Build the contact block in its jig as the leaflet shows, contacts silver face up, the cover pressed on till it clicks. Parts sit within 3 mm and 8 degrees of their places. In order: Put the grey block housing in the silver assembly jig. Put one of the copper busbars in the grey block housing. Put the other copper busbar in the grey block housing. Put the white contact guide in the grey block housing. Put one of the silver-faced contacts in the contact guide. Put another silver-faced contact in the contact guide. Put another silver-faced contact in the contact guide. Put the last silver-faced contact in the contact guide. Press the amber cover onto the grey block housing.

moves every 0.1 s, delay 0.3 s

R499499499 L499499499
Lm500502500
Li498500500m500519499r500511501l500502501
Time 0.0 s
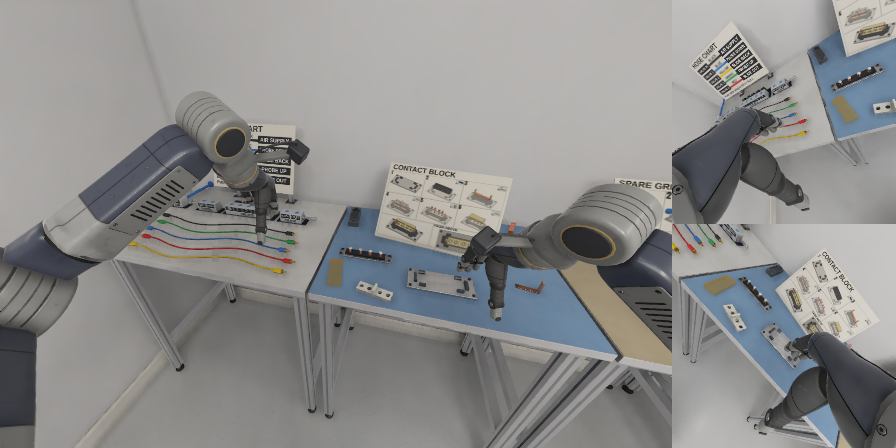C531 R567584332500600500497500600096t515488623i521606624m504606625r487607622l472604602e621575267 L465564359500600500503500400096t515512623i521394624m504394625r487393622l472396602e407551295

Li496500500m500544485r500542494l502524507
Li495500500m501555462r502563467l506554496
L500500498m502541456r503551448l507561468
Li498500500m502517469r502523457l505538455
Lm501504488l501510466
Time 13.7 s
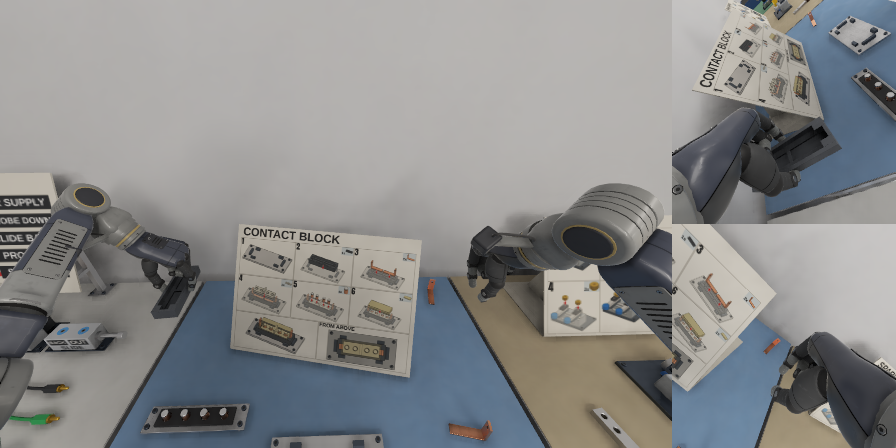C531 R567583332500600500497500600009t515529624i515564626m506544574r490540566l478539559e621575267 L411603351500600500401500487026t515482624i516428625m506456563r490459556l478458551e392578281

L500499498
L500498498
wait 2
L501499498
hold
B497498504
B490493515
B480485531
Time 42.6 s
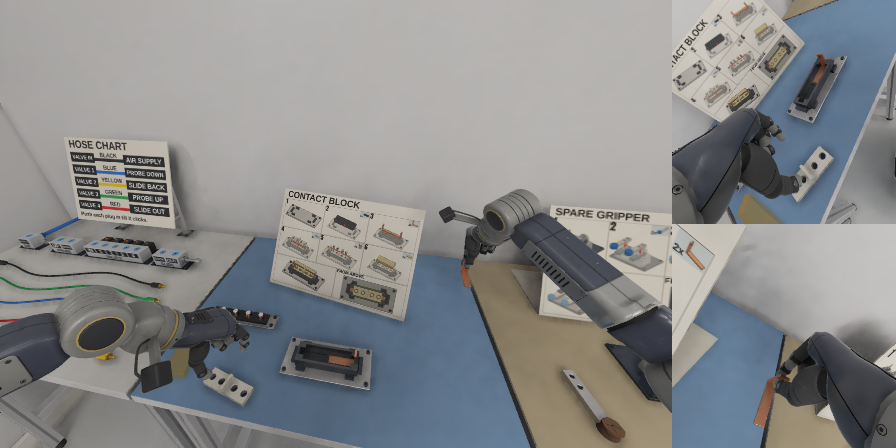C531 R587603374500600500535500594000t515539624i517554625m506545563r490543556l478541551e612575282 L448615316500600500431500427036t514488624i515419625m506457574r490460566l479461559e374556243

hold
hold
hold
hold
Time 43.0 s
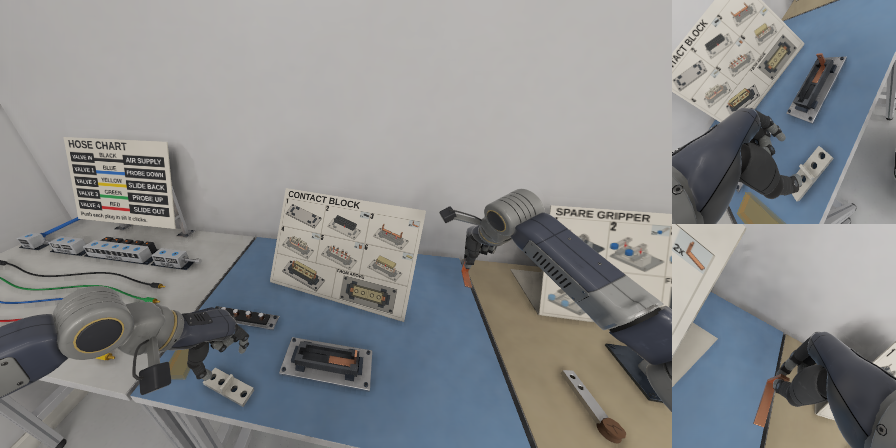C531 R587602374500600500535500594000t515539624i517554625m506545563r490543556l478541551e612575282 L448615316500600500431500427036t514488624i515419625m506457574r490460566l479461559e374556243

R491499494500498500500
R480500490500494500500
R462503484500487500500
R447505478500481500500e498508500
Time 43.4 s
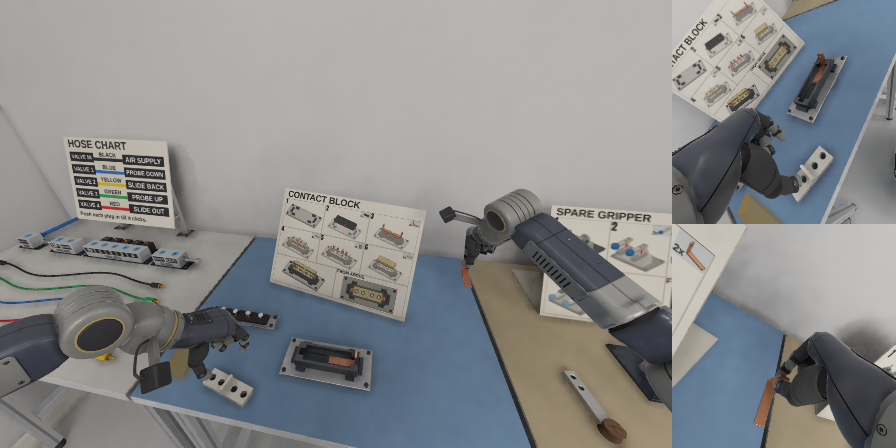C531 R586603374500600500535500594000t515539624i517554625m506545563r490543556l478541551e612575282 L448615316500600500431500427036t514488624i515419625m506457574r490460566l479461559e374556243

R440505475500477500500e496506503
R439504474500475499500e494506506
R439505474499473499500e491507509
R441505475499471498500e490504511
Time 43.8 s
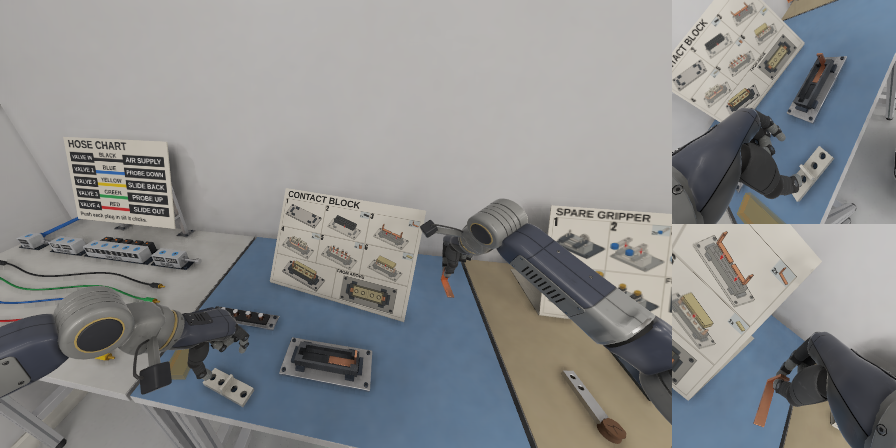C531 R568605366501600500513500599000t515539624i517554625m506545563r490543556l478541551e612578282 L448615316500600500431500427036t514488624i515419625m506457574r490460566l479461559e374556243

R441505476500470498500e487502514
R441505476501470497500t503509498e485501516
R441505475501470496500e481500519
R441505474502470495500e476498522
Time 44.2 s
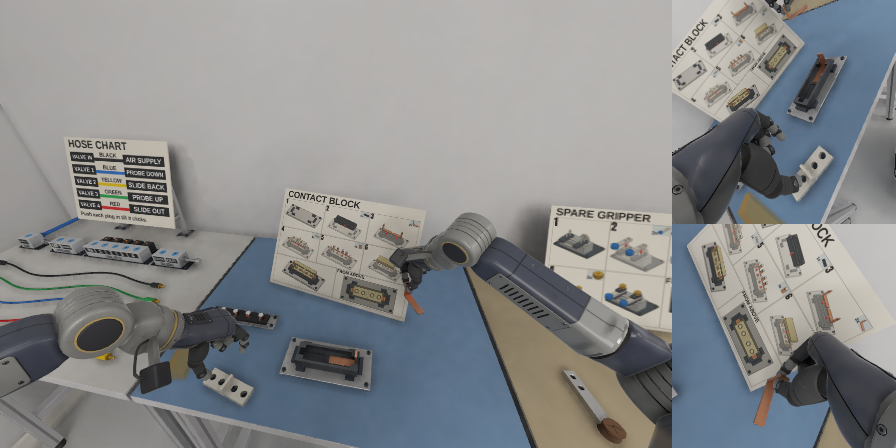C531 R541607355504600500471501596000t515539624i517554625m506545563r490543556l478541551e608580285 L448615316500600500431500427036t514488624i515419625m506457574r490460566l479461559e374555243

R441504474503471494500e472497524
R441505474504472494500e466495525
R440508474506474494500e465497523
R441510474507476495500e462498521
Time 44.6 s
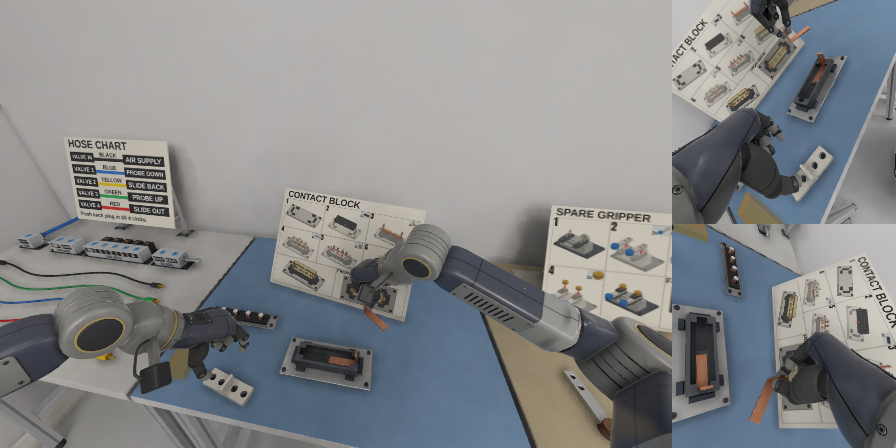C531 R515609345510599506432502573000t516539625i517554625m506545563r490543556l478541551e600580294 L448615316500600500431500427036t514488624i515419625m506457574r490460566l479461559e374556243

R447514476506479496500e463501517
R457518480505484497500e467503512
R475516487503490498500
R492511495502496500500
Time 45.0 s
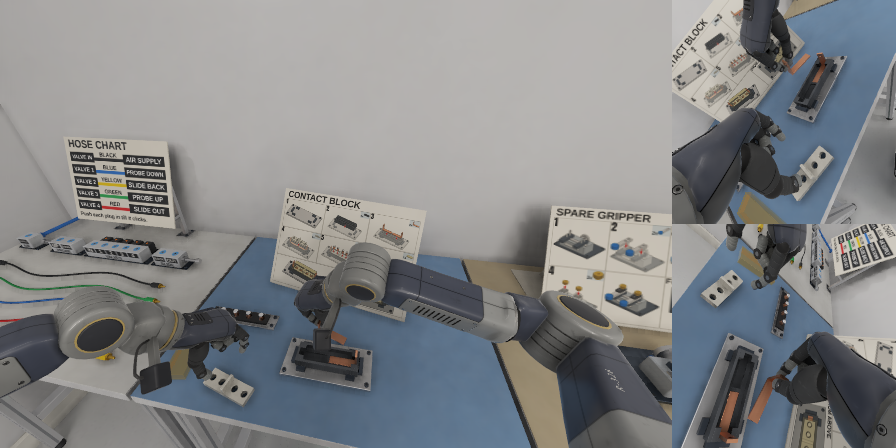C531 R490614334514597519409505542000t517539625i517554625m506545563r490543556l478541551e584578304 L448615316500600500431500427036t514488624i515419625m506457574r490460566l479461559e375556243

R501506498501499501500
R502501499t500510497
hold
hold
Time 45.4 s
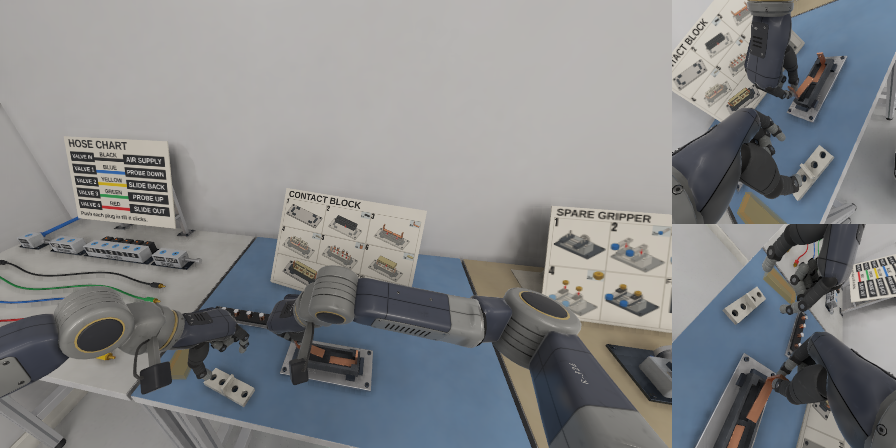C531 R480620330514596525405506530000t517539625i517554625m506545563r490543556l478541551e575580307 L448615316500600500431500427036t514488624i515419625m506457574r490460566l479461559e375556243

R501501499500496498500
R501502499500492496500
R501503500499490494500
R502503500499490494500
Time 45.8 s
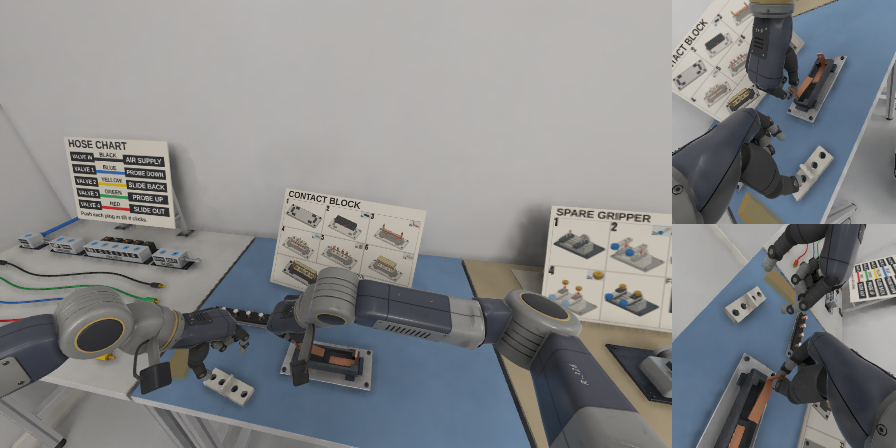C531 R480620330514596526405506529000t516540625i517554625m506545563r490543556l478541551e575580307 L448615316500600500431500427036t514488624i515419625m506457574r490460566l479461559e375556243

R502503499500493496500
R501504499500496498500
R501504498
R501504499
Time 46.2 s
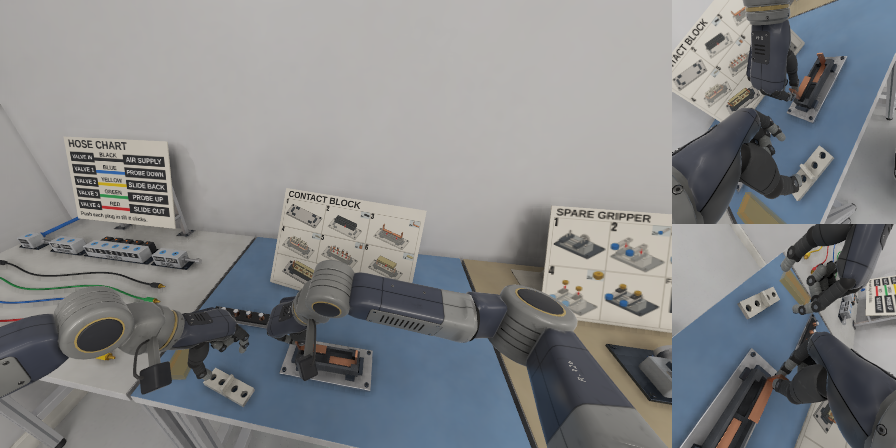C531 R480622331518595527402514517000t516540625i517554625m506545563r490543556l478541551e573579308 L448615316500600500431500427036t514488624i515419625m506457574r490460566l479461559e375556243

R501504499
R501504499
R501502498499500500500
R501500497497500501500
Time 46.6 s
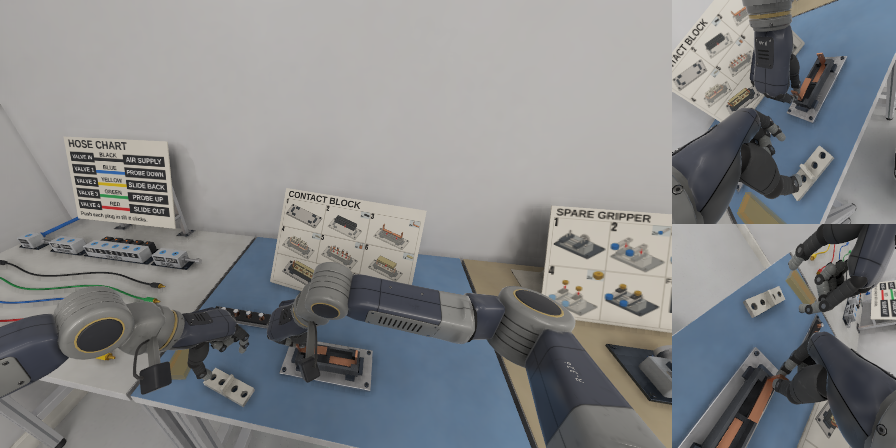C531 R480624331519594527402515513000t516540625i517554625m506545563r490543556l478541551e573579308 L448615316500600500431500427036t514488624i515419625m506457574r490460566l479461559e375556243

R501500500492501502500
R502501504487501502500
R501503506485501502500e495502501
R500504506486501502500
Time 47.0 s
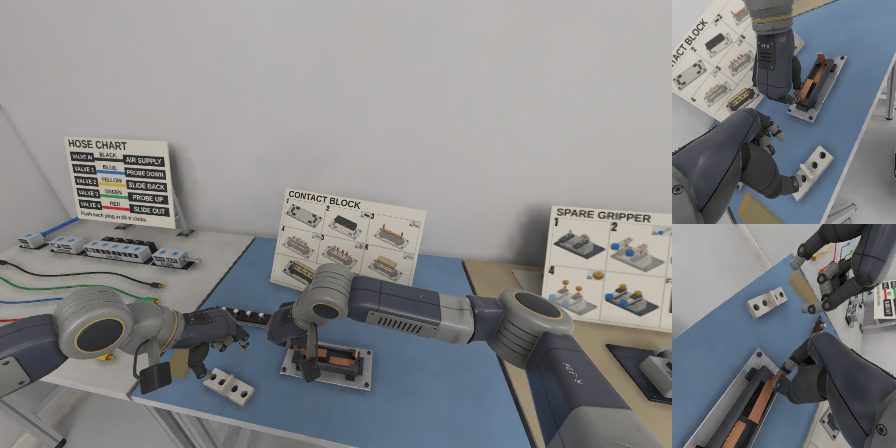C531 R480625330518596524402515513000t516540625i517554625m506545563r490543556l478541551e573580308 L448615316500600500431500427036t514488624i515419625m506457574r490460566l479461559e375556243

R500505505491501505500
R501505502496500508500
R503503500500500510500
R504501498502500510500
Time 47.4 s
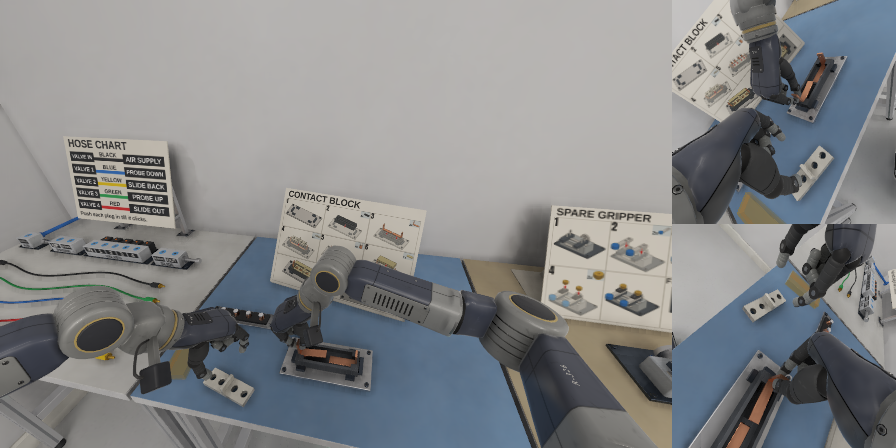C531 R480627332515599503402514511000t516540625i517554625m506545563r490543556l478541551e572582307 L448615316500600500431500427036t514488624i515419625m506457574r490460566l479461559e375556243

R504500498502500507500
R503500499
R502499499500500501500
R501499499
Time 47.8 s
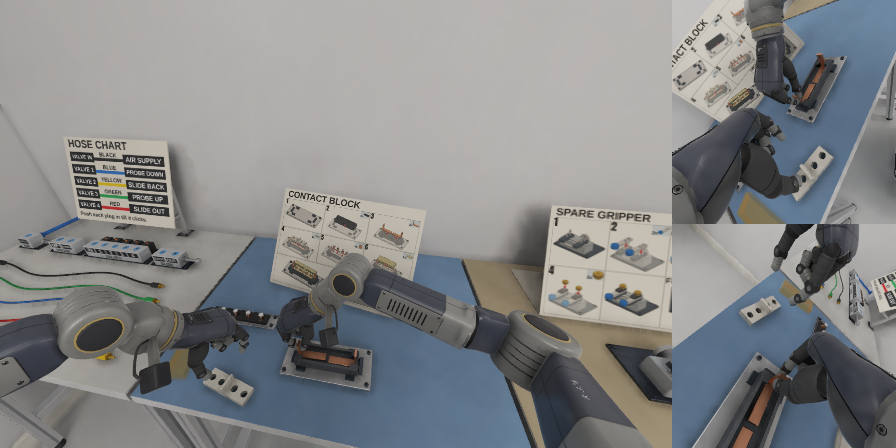C531 R480628332501600503401501511000t516540625i517554625m506545563r490543556l478541551e577589304 L448615316500600500431500427036t514488624i515419625m506457574r490460566l479461559e374556243

hold
hold
hold
hold
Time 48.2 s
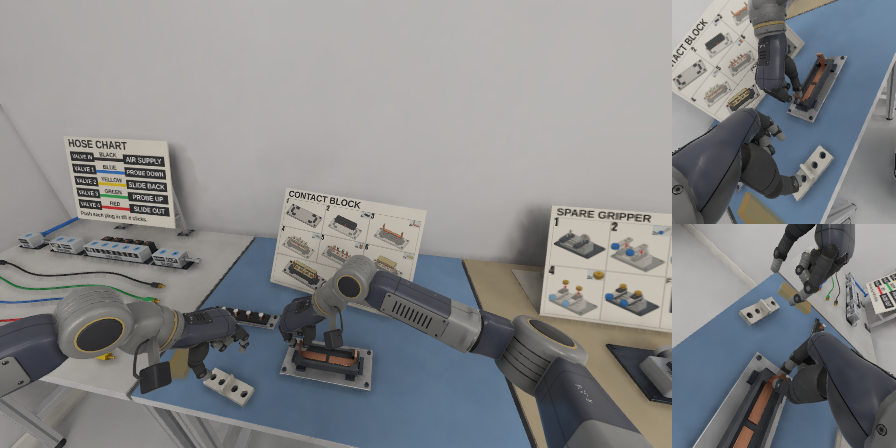C531 R481628332499600503401499511000t516540625i517554625m506545563r490543556l478541551e579590303 L448615316500600500431500427036t514488624i515419625m506457574r490460566l479461559e375556243

hold
R502500499
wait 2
R501499499
hold
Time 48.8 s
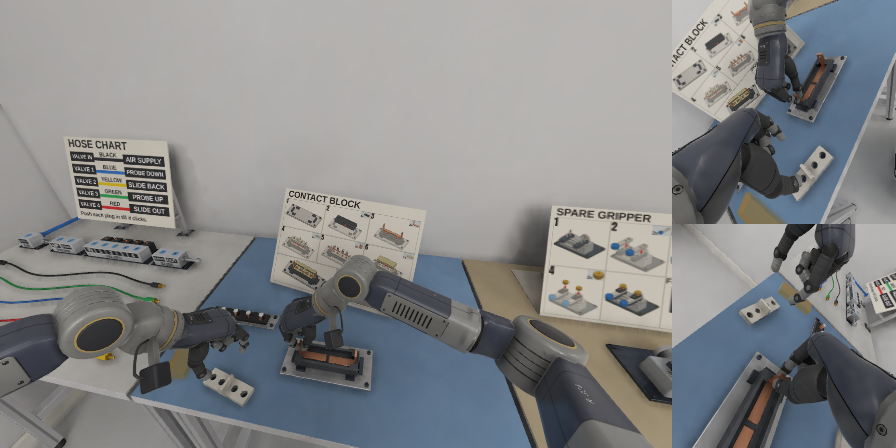C531 R481628332500600503401499511000t516540625i517554625m506545563r490543556l478541551e579590303 L448615316500600500431500427036t514488624i515419625m506457574r490460566l479461559e375556243

Rt500505498i500496498 L500502499500498500500
R501500499t500501500i500500501 L498506499500495500500
Rt500498500i500501500 L495514499500487500500
R501500499t500497500i500502499 L491525499500476501500
Rt500496500i500503499 L492525499500476501500
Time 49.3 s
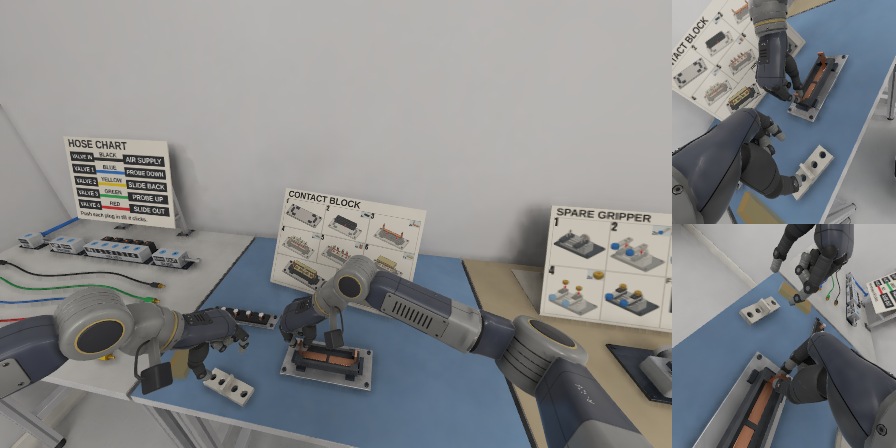C531 R481628332500600503401499511000t516540625i516555625m506545563r490543556l478541551e579590303 L448616316500600500433500426036t514488624i515419625m506457574r490460566l479461559e375556243

Rt500492500i499508498m500499503r500499502l500499501 L497517500501485500500
R501497499i499509499m500497504r500498504l500499504 L499510500501493500500
R501493499t499495500i499505500m500499507r500499503l500499503
R501489499i499501501m500500504r500499506l501499505
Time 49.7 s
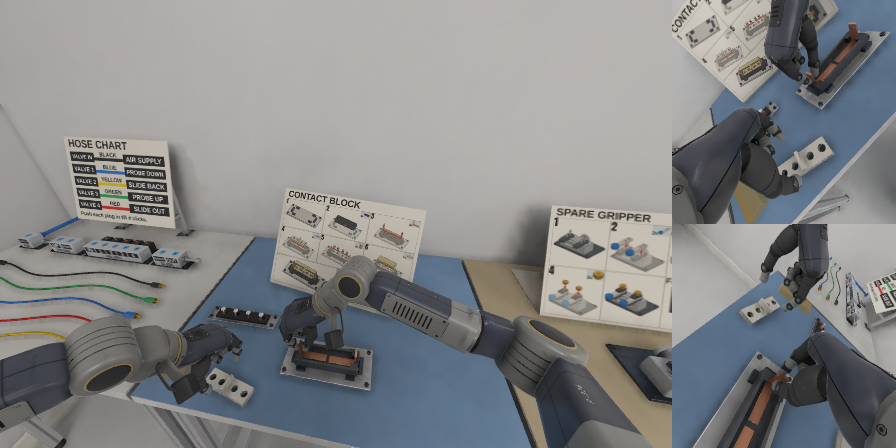C531 R481629332500600503401499511000t516536625i516558626m506545563r490543556l478541551e579590303 L444625316500600500457500410036t514488624i515419625m506457574r490460566l479461559e375556243

R501487498m500500503l501499504
R510482503500503500500i500498500m500500502r500499505l501499504
R526474511500508500500m500500502e519486497
R543474518500514500500m500500502e530487491
